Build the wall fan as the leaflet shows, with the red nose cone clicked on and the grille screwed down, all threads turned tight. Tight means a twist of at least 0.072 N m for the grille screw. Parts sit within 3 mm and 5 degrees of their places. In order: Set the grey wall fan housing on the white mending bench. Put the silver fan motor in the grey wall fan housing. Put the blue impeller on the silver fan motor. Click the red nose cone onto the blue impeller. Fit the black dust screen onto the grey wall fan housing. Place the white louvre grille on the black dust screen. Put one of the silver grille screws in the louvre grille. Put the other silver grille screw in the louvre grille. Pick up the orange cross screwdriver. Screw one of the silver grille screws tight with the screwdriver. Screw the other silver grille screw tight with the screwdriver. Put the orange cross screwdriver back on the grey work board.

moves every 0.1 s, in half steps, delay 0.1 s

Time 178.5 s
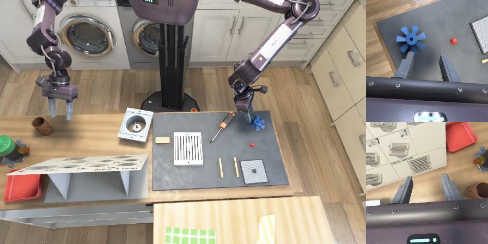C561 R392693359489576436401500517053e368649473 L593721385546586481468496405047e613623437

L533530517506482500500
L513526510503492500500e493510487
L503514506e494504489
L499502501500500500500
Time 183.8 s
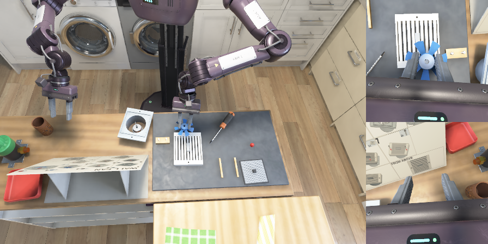C561 R392693359489576436401500517053e368649473 L510714364494587451401501514030e588639409

L392496527501552501500
L395498527501552501500
L396500526499550501500
L400504527499548501500
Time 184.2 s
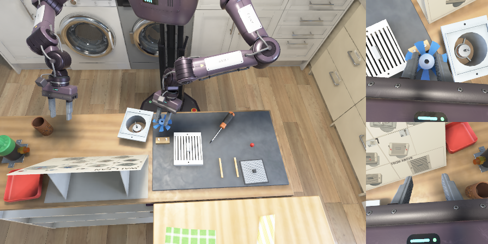C561 R392693359489576436401500517053e368649473 L482714369473587459417500556030e575642401

L407508525500544500500
L421516522500538500500
L437524520500532503500
L462528514500520503500
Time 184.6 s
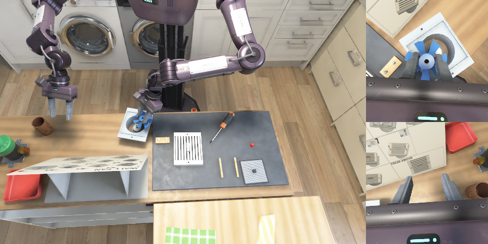C561 R392693359489576436401500517053e368649473 L462717374462587470439501579030e563645397

L485526508500510500500
L499514504
hold
hold
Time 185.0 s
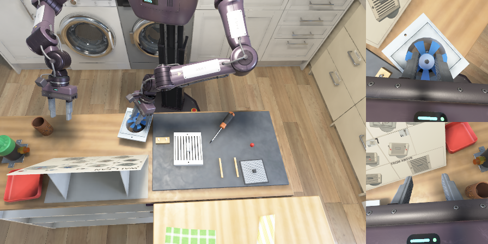C561 R392693359489576436401500517053e368649473 L458722375459587473445500583030e561646397

hold
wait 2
L504500501
hold
L504498501
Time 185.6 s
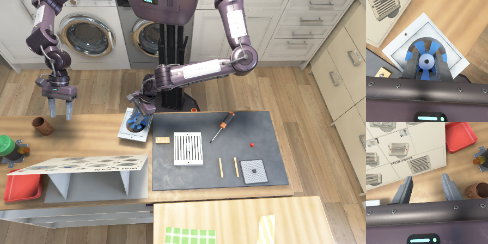C561 R392693359489576436401500517053e368649473 L458722375459587473445500583030e562646397

hold
hold
hold
L494510497
L489522495
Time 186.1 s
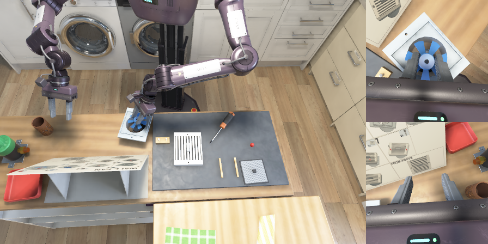C561 R392693359489576436401500517053e368649473 L458723375459587473445500583030e561646397

L491526497
L497526500
L501522501
L504518501
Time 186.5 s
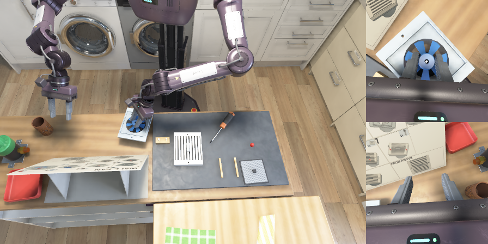C561 R392693359489576436401500517053e368649473 L456728374459587473445500583030e559648398

L503516503
L503516503
L501514501
L501514501
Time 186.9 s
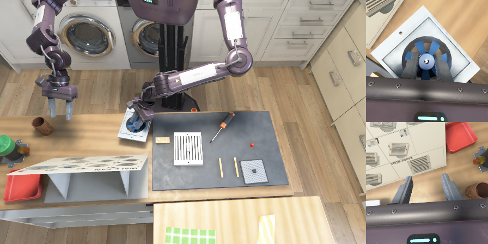C561 R392693359489576436401500517053e368649473 L456732374459587473445500583030e558650398

L501514501
L503512503
L503508503
hold
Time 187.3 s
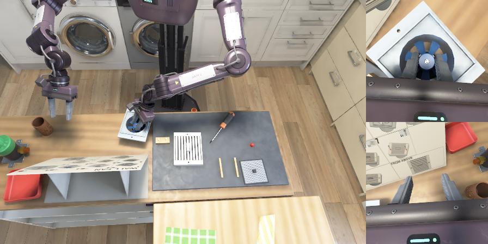C561 R392693359489576436401500517053e368649473 L456735374459587473445500583030e558651399

hold
hold
L503500500500500500510
hold
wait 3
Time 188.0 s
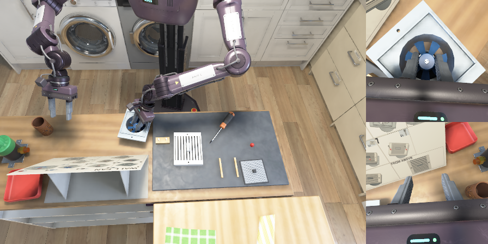C561 R392693359489576436401500517053e368649473 L456735374459587473445500583038e558651399

hold
L502486504
L503466503
L506448500500498500500
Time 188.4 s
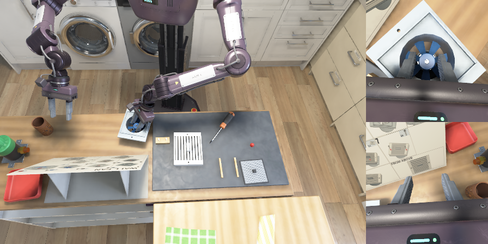C561 R392693359489576436401500517053e368649473 L456735374459587473445500583040e558651399

L513434498501496501500
L532434492502488504500
L560444483502478510500
L584458475503468514500
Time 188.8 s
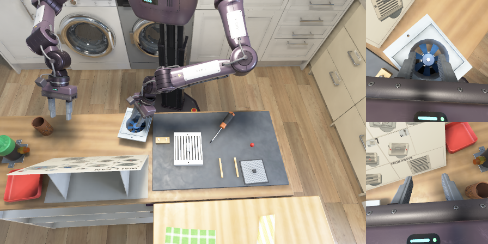C561 R392693359489576436401500517053e368649473 L461720373459586470439498579040e567645399

L597472470505464515500e589476531
L600484470503462517500
L598490469500460517500
L600494470499460516500
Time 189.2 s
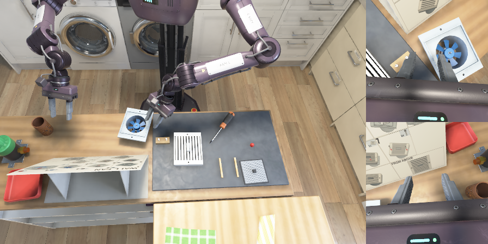C561 R392693359489576436401500517053e368649473 L482715366458582461420488559040e587641408

L600496470498462514500
L601498472496462513500
L604500474496460510500
L607502480496458507500
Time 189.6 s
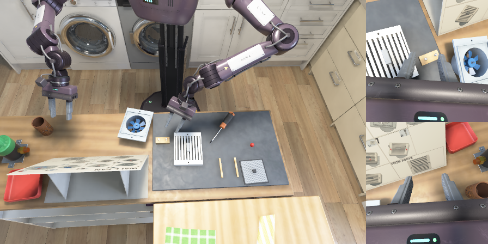C561 R392693359489576436401500517053e368649473 L501714360463578449409480537040e599637418

L608504484496458504500
L607506489497458500500
L609508493498456496500
L610510500501456493500
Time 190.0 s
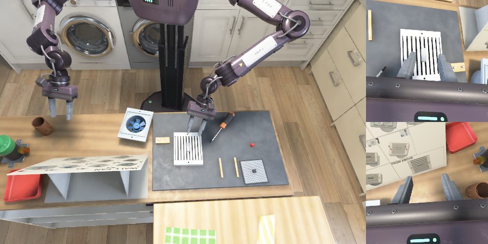C561 R392693359489576436401500517053e368649473 L525715356479575438403478506040e607631428

L611510505503456491500
L611512511504456490500
L609512513505456489500
L608514514508456488500
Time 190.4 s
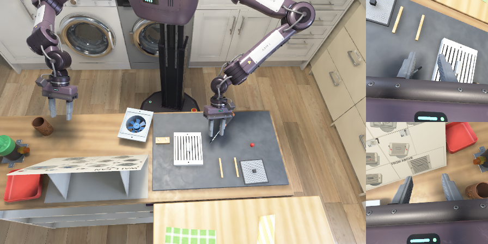C561 R392693359489576436401500517053e368649473 L550717357505577436405484473040e611627433

L606516513510458490500
L599520514508460491500
L594524514510460493500e491508483
L581528513510464493500
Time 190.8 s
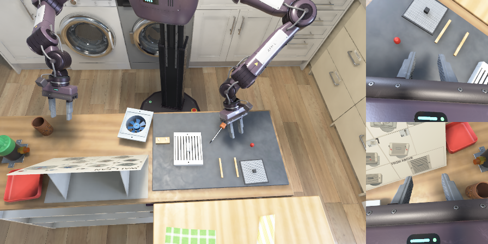C561 R392693359489576436401500517053e368649473 L576722360532579448420494440040e611626433

L568532509508472494500
L548534510506480497500
L524528506503488497500
L509520505
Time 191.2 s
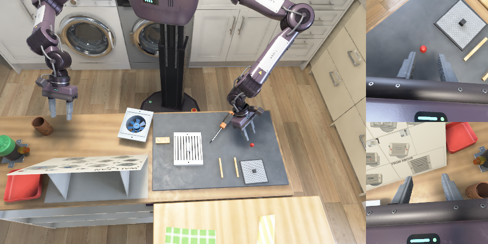C561 R393693359489576436401500517053e368649473 L589729362544580460433499426040e609629431

hold
hold
hold
hold
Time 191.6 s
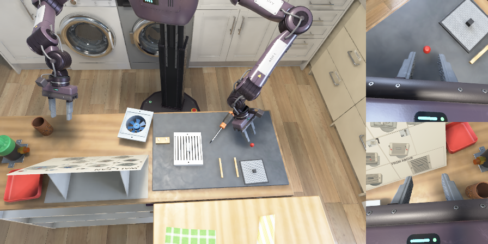C561 R392693359489576436401500517053e368649473 L590731362545580461434500425040e609630431

hold
L499498501
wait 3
L508514494500500500492
L518530487
L521538484
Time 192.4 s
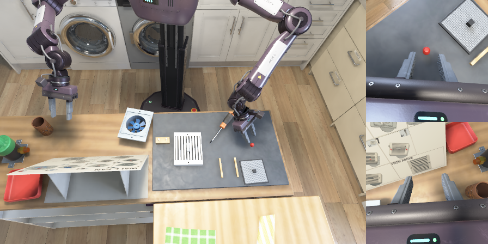C561 R392693359489576436401500517053e368649473 L591733361545580461434500425040e609630430

L519536482
L519530485
L514522491
L506510497
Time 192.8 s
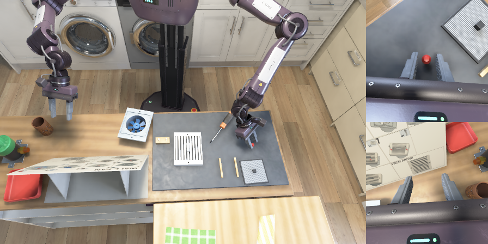C561 R393693359489576436401500517053e368649473 L596742357545580461434500425032e606634428

hold
hold
hold
L500498503499500501468
hold
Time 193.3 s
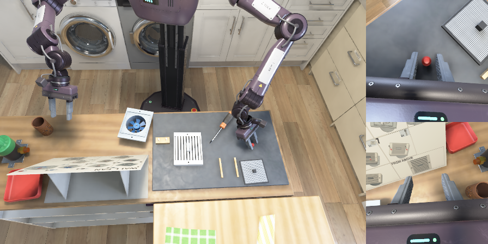C561 R392693359489576436401500517053e368649473 L596742356545580461434500425032e606634428

hold
hold
hold
hold
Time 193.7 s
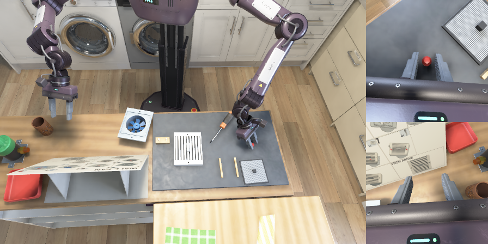C561 R392693359489576436401500517053e368649473 L596742356544580460434500425022e606634428

hold
hold
L499494501
L497476503
L490456502500504500500
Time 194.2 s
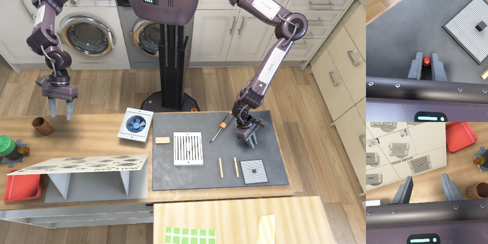C561 R392693359489576436401500517053e368649473 L596742356544580460434499425016e607634429

L466442498500514500500
L436436498500524500500
L415444497500532497500
L401458497499538499500
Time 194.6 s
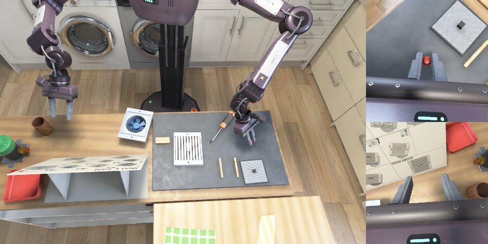C561 R393693359489576436401500517053e368649473 L588730356540581456426499432016e609629431

L394468496500540500500
L391476496500540500500
L389478495500542500500
L390480497499542501500e484506474
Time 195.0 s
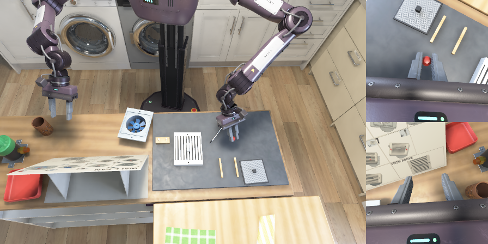C561 R392693359489576436401500517053e368649473 L562722354524580445408500461016e607631428

L390482503499542501500e482506472
L390484506500542500500
L389486510500542500500
L389486513499544501500
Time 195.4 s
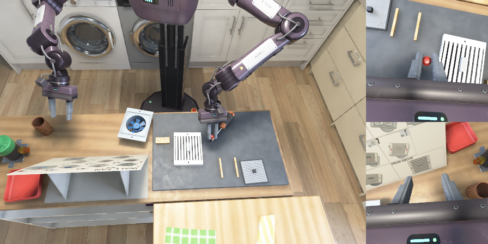C561 R392693359489576436401500517053e368649473 L537719354505580441400500493016e603633422

L390488520500544500500
L392488524500542500500
L393490528500542500500
L393494534499542501500
